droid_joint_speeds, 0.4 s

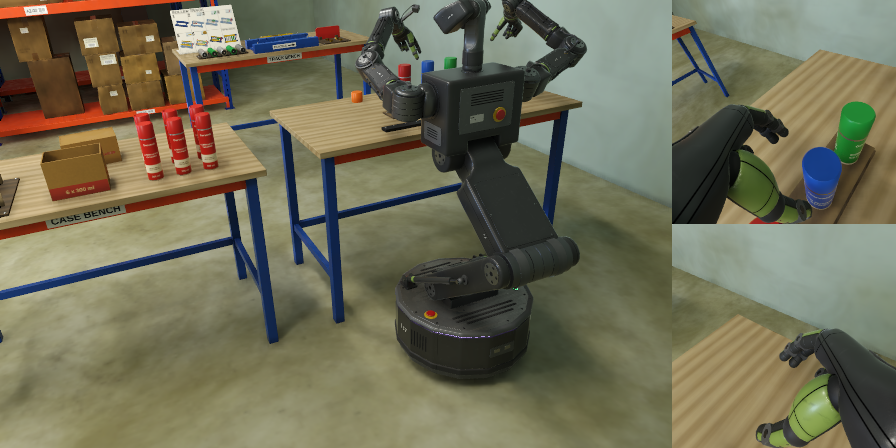R joints 116 71 -79 95 60 -96 99, 519 -478 1072, 55 17 -82, 29 -96 0, 76, tips 15 1 124, 23 92 125, 7 93 126, -10 40 66, -21 39 59. L joints 99 0 -59 47 87 -74 25, 586 -121 1034, -22 -41 -89, -85 52 -2, 77, tips 15 0 124, 23 -92 126, 6 -93 125, -10 -41 63, -21 -39 58. Torso joints 245. Base. Camera -1461 1031 1472, 83 -30 -46, -37 -93 -6

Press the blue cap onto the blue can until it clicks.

[0.00, 0.00, 0.00, 0.00, 0.00, 0.00, 0.00, 0.20, 0.000, 0.000, 0.000, 0.000, 0.000, 0.000, 0.000, 0.000, 0.000, 0.000, 0.000, 0.000, 0.000, 0.000, 0.000, 0.09, -0.01, 0.11, -0.47, 0.07, -0.11, -0.44, 0.20, 0.000, 0.000, 0.000, 0.000, 0.000, 0.000, 0.000, 0.000, 0.000, 0.000, 0.000, 0.003, -0.001, 0.000, 0.002, 0.000, 0.000, 0.000, 0.000]
